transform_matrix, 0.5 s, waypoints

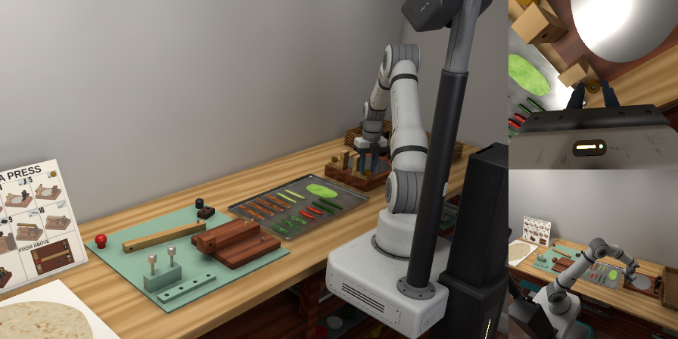R 471 -409 81, 0 -1 -100, -47 -88 0, 33. Base. Camera -612 1223 890, 66 -64 -40, -69 -73 4
matrix: 0.883 -0.470 0.000 0.471 -0.470 -0.883 -0.006 -0.409 0.003 0.005 -1.000 0.081; gripper: 0.033
base: 0.000 0.000 0.000

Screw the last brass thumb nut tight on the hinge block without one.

matrix: 0.985 0.170 0.003 0.471 0.170 -0.985 -0.005 -0.409 0.003 0.005 -1.000 0.080
